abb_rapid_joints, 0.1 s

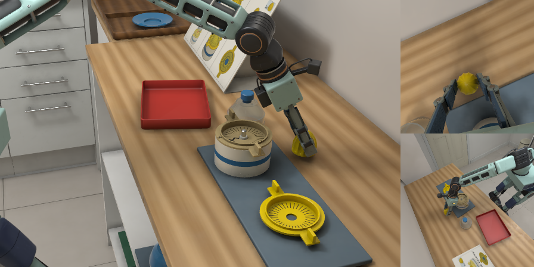R joints -41 62 -53 72 -117 -44 -31, 752 163 904, 45 7 -89, 16 -99 1, 52. Torso joints 335. Camera 529 -868 1526, -1 86 -51, 100 2 2
MoveAbsJ [-41.2,62.0,-52.7,72.2,-116.9,-43.9,-30.8], vmax, fine, tool0;
g_MoveTo 52.0;
Set_torso [335.1];

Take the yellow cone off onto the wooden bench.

MoveAbsJ [-40.9,63.0,-51.5,72.9,-115.5,-41.9,-32.2], vmax, fine, tool0;
g_MoveTo 63.2;
